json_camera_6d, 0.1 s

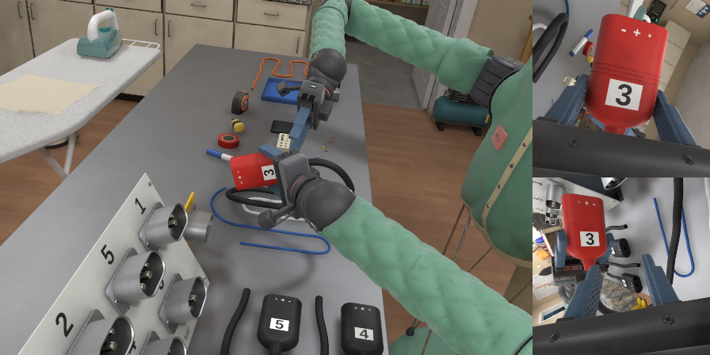R 62 -77 1045, -38 84 -40, 7 46 89, 45. L 7 -19 956, -46 -34 82, -20 -86 -47, 69. Camera 652, 9 -86 -50
{"right": {"position": [0.062, -0.077, 1.045], "rotation": [-0.923, -0.307, 0.230, 0.070, 0.455, 0.888], "gripper": 0.045}, "left": {"position": [0.007, -0.019, 0.956], "rotation": [-0.864, 0.382, -0.328, -0.204, -0.861, -0.465], "gripper": 0.069}}

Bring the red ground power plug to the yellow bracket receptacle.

{"right": {"position": [0.053, -0.070, 1.063], "rotation": [-0.926, -0.363, 0.099, -0.018, 0.305, 0.952], "gripper": 0.045}, "left": {"position": [0.008, -0.017, 0.956], "rotation": [-0.877, 0.276, -0.394, -0.164, -0.941, -0.295], "gripper": 0.060}}
